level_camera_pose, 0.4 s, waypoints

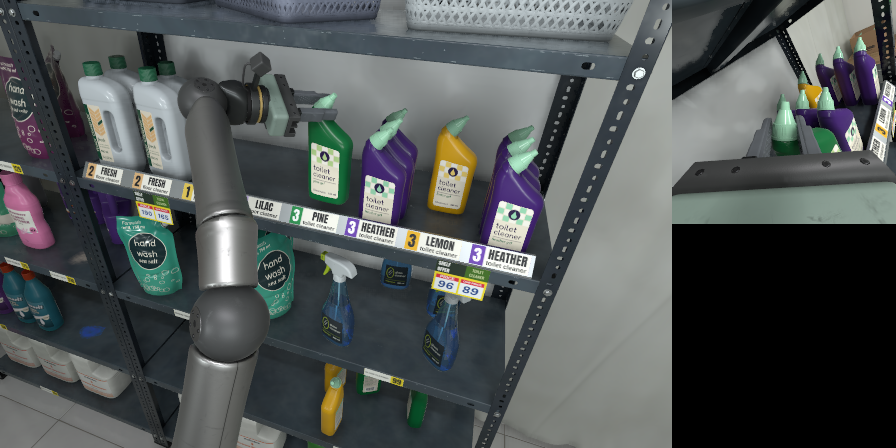R -9 235 766, 90 13 41, 32 42 -85, 30. Base. Camera 1240, 2 54 84, 100 -3 0
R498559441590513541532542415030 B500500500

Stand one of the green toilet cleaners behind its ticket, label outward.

R502565464588512545537542417000
